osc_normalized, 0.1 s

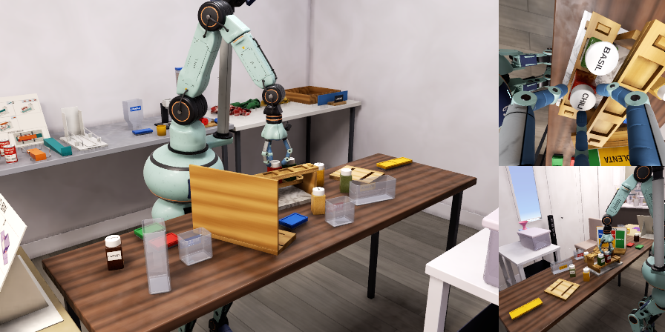R 301 167 946, 1 0 -100, 95 -30 1, 50, tips 0 -33 146, 29 17 146, -29 16 146. Base. Camera 1535 -922 1470, -75 59 -31, 62 78 -2

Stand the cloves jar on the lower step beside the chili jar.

[-0.009, -0.033, 0.059, 0.000, 0.000, 0.000, 0.24, 0.000, -0.021, 0.000, 0.015, 0.014, 0.000, -0.021, 0.013, 0.000, 0.000, 0.000, 0.000]
